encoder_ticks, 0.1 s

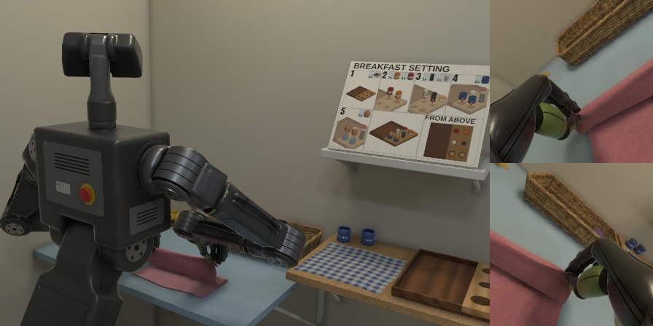R joints 46 31 -93 125 -6 -90 90, 380 -43 79, 23 3 -97, 97 8 23, 0, tips 13 45 122, 18 58 126, 4 57 126, -13 50 122, -27 52 109. L joints -1 43 -43 135 -14 -75 63, 362 180 75, 22 2 -97, -97 -5 -22, 0, tips 16 -37 123, 22 -52 126, 5 -48 126, -12 -47 122, -28 -49 109. Torso joints 473. Base. Camera -708 -872 707, 81 53 -23, 55 -83 2
2577,2402,987,3470,1984,1025,3074,0,13,45,122,18,58,126,4,57,126,-13,50,122,-27,52,109,2037,2540,1561,3579,1889,1191,2763,0,16,-37,123,22,-52,126,5,-48,126,-12,-47,122,-28,-49,109,473,0,0,2048

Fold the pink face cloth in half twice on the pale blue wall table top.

2545,2401,958,3461,1913,1026,3094,0,19,71,108,19,37,117,4,47,121,-13,51,122,-27,52,109,1986,2541,1550,3564,1807,1234,2804,0,19,-68,108,19,-29,115,5,-37,120,-12,-47,122,-27,-49,109,473,0,0,2048
